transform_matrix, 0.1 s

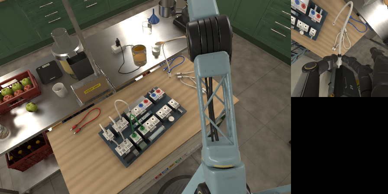R 593 -647 416, -9 -3 -100, 38 -93 -1, 9, tips 0 -17 175, 30 97 176, 0 15 177, -30 95 176. Base. Camera 194 151 1087, 40 -38 -83, -76 -65 -7
matrix: 0.922 0.377 -0.091 0.593 0.376 -0.926 -0.027 -0.647 -0.095 -0.010 -0.995 0.416; gripper: 0.009; thumb: 0.000 -0.017 0.175; index: 0.030 0.097 0.176; middle: 0.000 0.015 0.177; ring: -0.030 0.095 0.176
base: 0.000 0.000 0.000

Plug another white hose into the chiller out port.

matrix: 0.911 0.409 -0.044 0.596 0.409 -0.912 -0.010 -0.639 -0.044 -0.008 -0.999 0.412; gripper: 0.000; thumb: 0.000 0.013 0.158; middle: 0.000 -0.030 0.148
